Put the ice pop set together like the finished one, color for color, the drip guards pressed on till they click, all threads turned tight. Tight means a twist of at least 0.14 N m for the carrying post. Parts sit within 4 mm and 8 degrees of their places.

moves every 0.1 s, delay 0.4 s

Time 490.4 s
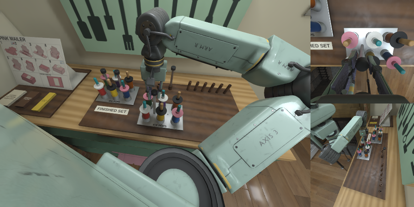C552 R501582328500600500597500475025e580536288 E526552

R501500500500559499500e500500501
R501500500500557499500e500502502
R501500500500557500500e499499499
R501500500500558500500e500498498
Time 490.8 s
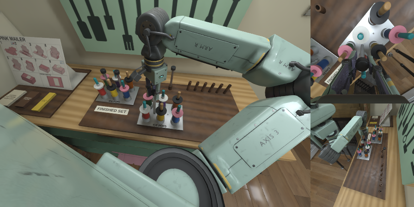C552 R501582328500600500548500412025e580536287 E526552

R501500500500557500500e500500500
R501500500500558500500e500502501
R501500500500557500500e500499499
R501500500500558500500e500502501
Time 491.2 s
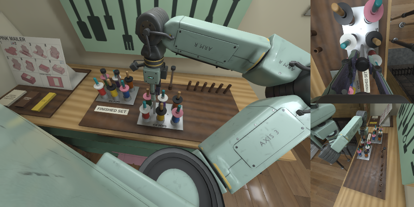C552 R501582328500600500466500406025e580536287 E526552

R501500500500557499500e501503502
R501500500500557500500e500504503
R501500500500558500500e500503502
R501500500500558500500e500499499
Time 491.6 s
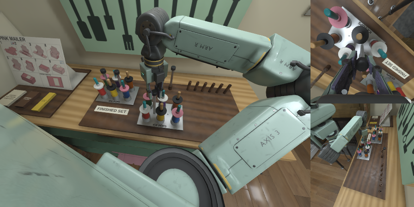C552 R501582328500600500408500461025e580535287 E526552

R501500500500557500500e499497498
R501500500500557500500e500500500
R501500500500557500500e498492495
R501500500500558500500e497487491
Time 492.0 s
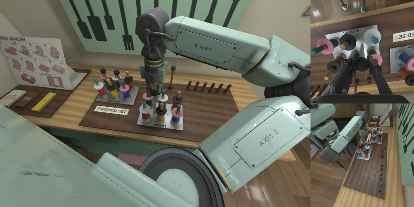C552 R501582328500600500409500542025e580537288 E526552

R501500500500554500500e497487491
R501499500500535500500
hold
hold
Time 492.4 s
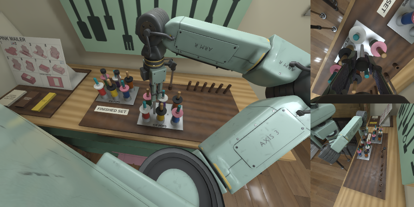C552 R501582328500600500469500595025e580535287 E526552

hold
R500499500500497500511
R500499500500491500500
R500499500500473500500e503518513
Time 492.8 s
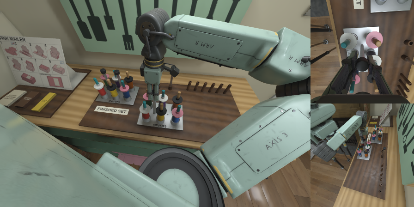C552 R501582328500600500520500598025e579531284 E526552

R500500500500455500500
R500501500500445500500
R500501500500445499500
R500500500500444499500e499517513
